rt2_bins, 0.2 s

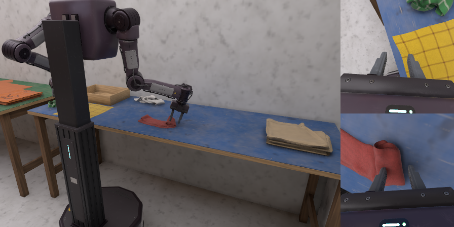R 359 -340 30, -13 27 -95, 42 -86 -30, 45. L 130 421 156, 8 46 -88, 94 -32 -8, 43. Base. Camera -863 -929 576, 84 43 -35, 46 -89 0

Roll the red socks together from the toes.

0 128 128 122 129 128 128 151 128 128 128 128 128 128 155 128 128 128
